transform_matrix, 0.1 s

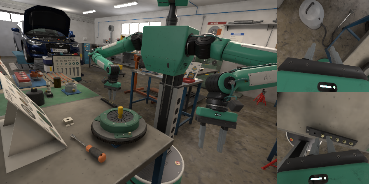R 343 -228 62, 1 0 -100, 37 -93 0, 22. L 499 455 153, 30 15 -94, 43 -90 -1, 46. Base. Camera 948 489 445, -74 -59 -33, -64 76 9
right matrix: 0.928 0.372 0.013 0.343 0.372 -0.928 0.001 -0.228 0.012 0.004 -1.000 0.062; gripper: 0.022
left matrix: 0.852 0.427 0.304 0.499 0.399 -0.904 0.152 0.455 0.339 -0.008 -0.941 0.153; gripper: 0.046
base: 0.000 0.000 0.000

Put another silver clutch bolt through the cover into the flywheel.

right matrix: 0.928 0.372 0.013 0.344 0.372 -0.928 0.000 -0.227 0.012 0.004 -1.000 0.063
left matrix: 0.852 0.427 0.303 0.499 0.399 -0.904 0.151 0.455 0.339 -0.008 -0.941 0.153
